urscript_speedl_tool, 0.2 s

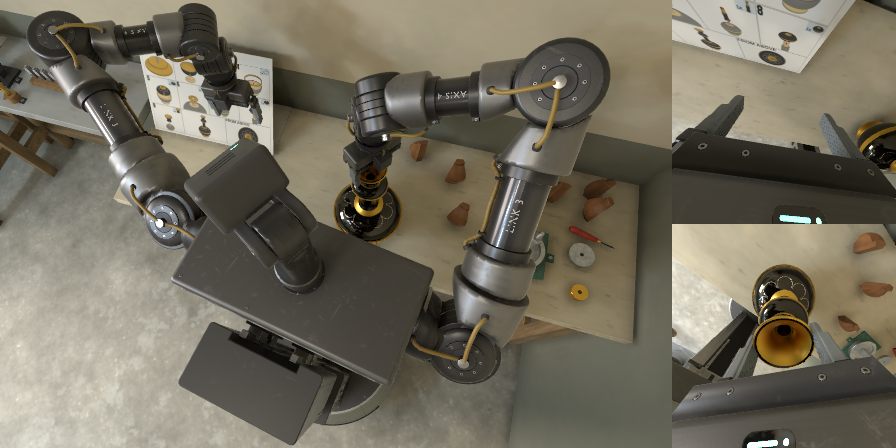R 38 776 418, 0 100 0, 82 0 57, 69. L -302 866 645, 0 100 0, 97 0 -26, 106. Base. Camera 1098, -5 93 35, 100 5 0

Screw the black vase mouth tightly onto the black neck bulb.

speedl(in_tool([0.000, 0.000, 0.000, 0.00, -0.01, 0.02]), a=5) # right
rq_move(114) # right
speedl(in_tool([0.000, 0.000, 0.000, 0.00, 0.00, 0.00]), a=5) # left
rq_move(10) # left
set_base([0.000, 0.000, 0.00])
